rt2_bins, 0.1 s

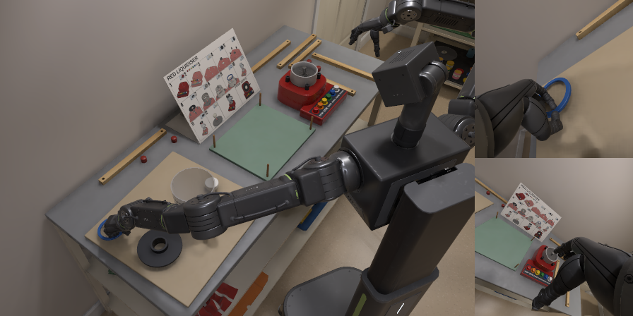R 449 -153 1286, 0 0 -100, 94 35 0, 81, tips 13 -10 103, 18 88 105, 3 90 105, -11 90 102, -24 88 86. L 370 739 871, 0 0 -100, -67 -74 0, 0, tips 14 -30 90, 16 -46 92, 5 -38 53, -8 -34 48, -18 -34 44. Base. Camera -468 661 2051, 62 -25 -74, -39 -92 -1

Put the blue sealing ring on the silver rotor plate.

0 128 128 128 128 128 128 0 128 128 128 128 128 128 128 128 128 128 128 128 128 128 128 128 127 130 128 128 128 255 128 128 128 128 128 128 128 128 128 128 128 128 128 128 128 128 128 128
